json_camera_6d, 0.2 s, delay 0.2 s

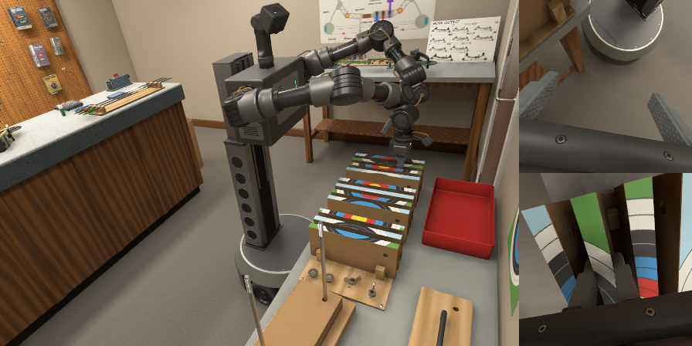R 538 -17 1234, 14 85 50, -51 50 -71, 20. L 574 -163 1431, -41 80 43, -6 -50 87, 110. Base. Camera 785, -14 -85 -50
{"right": {"position": [0.538, -0.017, 1.234], "rotation": [0.851, 0.151, -0.503, -0.505, 0.497, -0.706], "gripper": 0.020}, "left": {"position": [0.574, -0.163, 1.431], "rotation": [-0.912, -0.324, -0.251, -0.062, -0.497, 0.865], "gripper": 0.110}, "base": [0.000, 0.000, 0.000]}

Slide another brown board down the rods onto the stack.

{"right": {"position": [0.534, -0.044, 1.219], "rotation": [0.850, 0.151, -0.504, -0.506, 0.497, -0.705], "gripper": 0.000}, "left": {"position": [0.574, -0.163, 1.431], "rotation": [-0.912, -0.324, -0.251, -0.062, -0.497, 0.865], "gripper": 0.110}, "base": [0.000, 0.000, 0.000]}
